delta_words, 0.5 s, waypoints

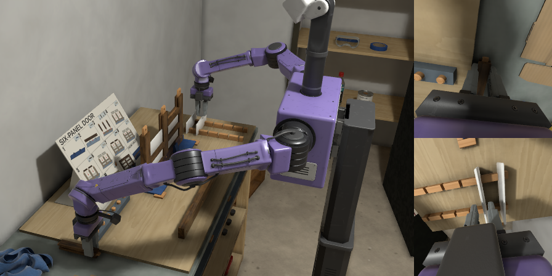R 3 973 1959, 1 100 -1, -96 2 29, 22. L -331 1043 1120, 0 100 0, -30 0 -96, 23. Base. Camera 1924, 1 49 87, 100 -3 0

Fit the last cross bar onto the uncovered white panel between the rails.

R right 0 L right 1 up 53 close 23 B500500500
